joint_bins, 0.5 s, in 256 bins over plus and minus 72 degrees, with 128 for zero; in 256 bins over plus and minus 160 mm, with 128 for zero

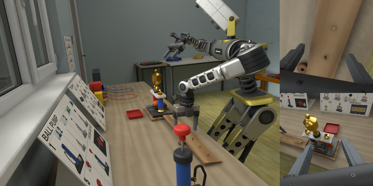R joints 99 90 -73 142 -85 51 18, 374 -190 334, 63 54 -55, 66 -76 0, 60. L joints 98 71 -123 118 -103 63 -27, 367 311 37, 7 -2 -100, -97 -23 -6, 87. Torso joints 335. Base. Camera 527 1219 463, 4 -97 -25, -100 -2 -8

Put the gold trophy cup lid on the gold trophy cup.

128 128 128 128 128 128 128 139 125 126 127 126 126 125 129 201 128 128 128 128
